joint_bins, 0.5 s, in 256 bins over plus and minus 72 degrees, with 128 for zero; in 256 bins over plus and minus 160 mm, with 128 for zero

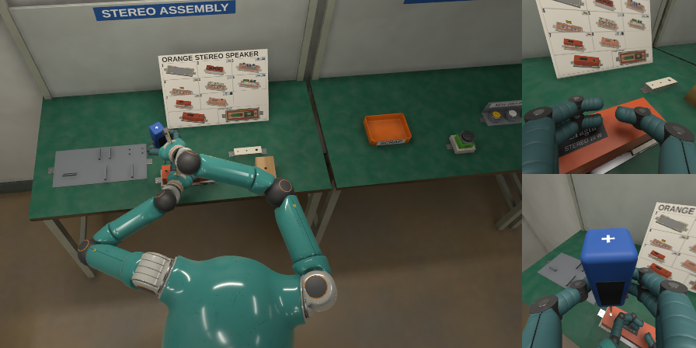R joints 126 4 -53 75 40 -72 140, 523 337 273, 61 60 -51, 71 -71 2, 35, tips 0 -25 144, 12 27 146, -12 27 146. L joints 36 60 -7 138 -163 65 -40, 561 254 88, 91 -13 -38, -14 -99 0, 14, tips 0 16 129, 12 -15 131, -12 -15 130. Torso joints 346. Base. Camera -343 -63 1591, 51 3 -86, 14 -99 5

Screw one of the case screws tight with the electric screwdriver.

121 127 123 131 122 131 132 41 128 128 128 128 128 128 128 128 128 125 110 136 128 128 131 109 28 128 128 128 128 128 128 128 128 128 128 128 128 128
